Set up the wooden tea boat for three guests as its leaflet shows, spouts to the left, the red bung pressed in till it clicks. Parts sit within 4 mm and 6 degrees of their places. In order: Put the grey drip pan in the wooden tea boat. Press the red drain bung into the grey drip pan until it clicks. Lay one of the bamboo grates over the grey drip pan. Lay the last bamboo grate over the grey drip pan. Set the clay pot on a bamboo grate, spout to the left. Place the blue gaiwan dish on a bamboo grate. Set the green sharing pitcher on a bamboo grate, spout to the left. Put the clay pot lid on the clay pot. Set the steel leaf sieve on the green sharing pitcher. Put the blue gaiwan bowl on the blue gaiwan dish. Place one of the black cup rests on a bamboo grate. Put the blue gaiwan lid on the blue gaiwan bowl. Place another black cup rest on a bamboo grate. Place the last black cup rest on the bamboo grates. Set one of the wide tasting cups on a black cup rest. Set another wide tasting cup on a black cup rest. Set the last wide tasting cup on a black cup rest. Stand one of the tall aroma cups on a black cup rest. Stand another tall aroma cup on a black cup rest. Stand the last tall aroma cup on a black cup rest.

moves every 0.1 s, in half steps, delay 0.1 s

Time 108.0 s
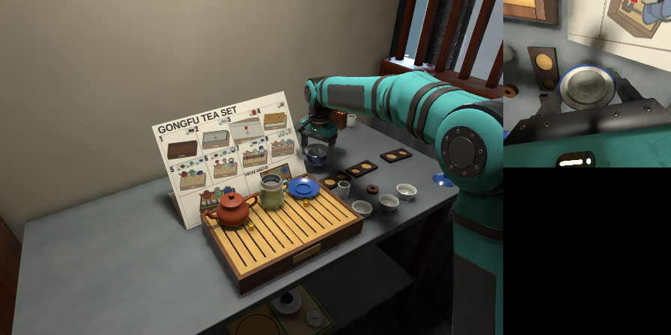C534 R549648469500600500426500567085

R493392386
R461398371
R431420368
R417444374
R420470385
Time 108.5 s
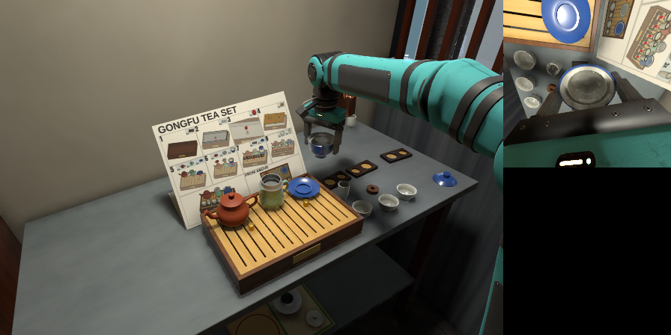C534 R546624445500600501426499567085

R432486400
R455496428
R475500454
R490500479
hold
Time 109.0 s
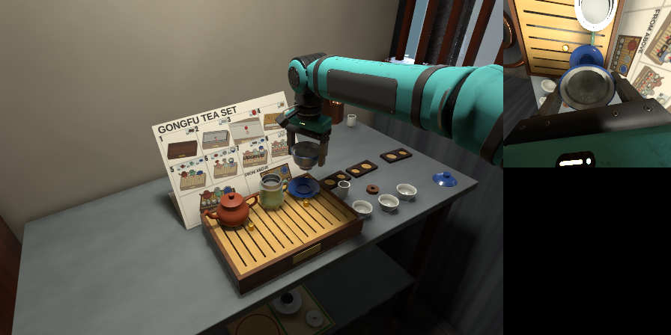C534 R532620425500600500426500567085

hold
hold
R500506500
R500514500
R500526500
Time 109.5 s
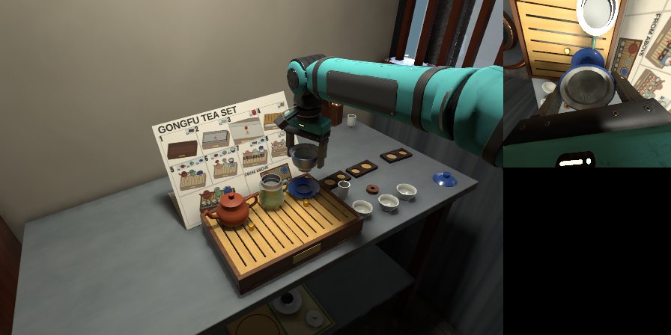C534 R532621424500600500426500567085

R500534500
R500542500
R500544500
R500544498
R500540498
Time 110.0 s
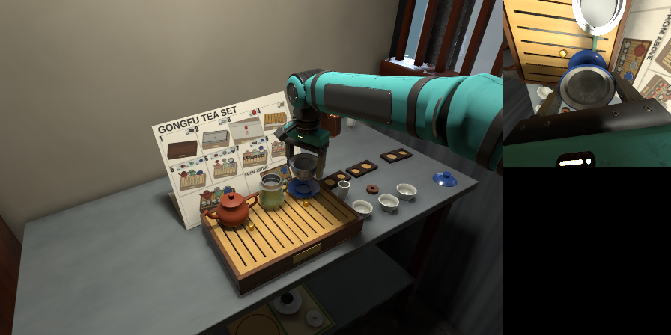C534 R532630425500600500426500567085

R502536498
R502530498
R502524498
R500518498
R500512498
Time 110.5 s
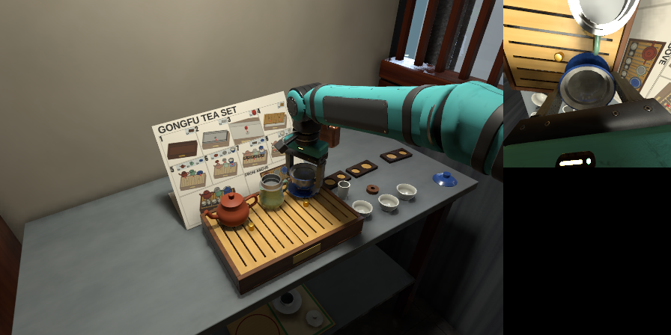C534 R532638425500600500426500567085

R500506498
R500502498
R500500500
R500500500
hold
R502500498
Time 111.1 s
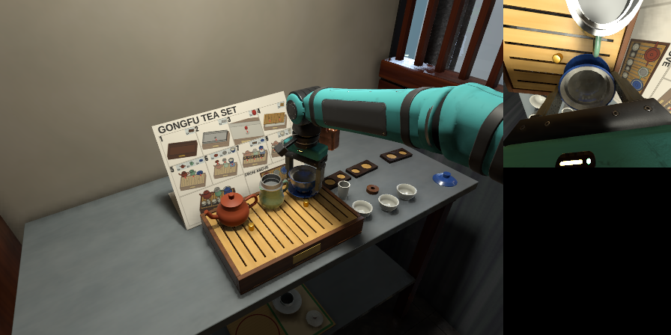C534 R532639425500600500426500567085

hold
hold
R500498498
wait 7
R502498498500500500513
hold
hold
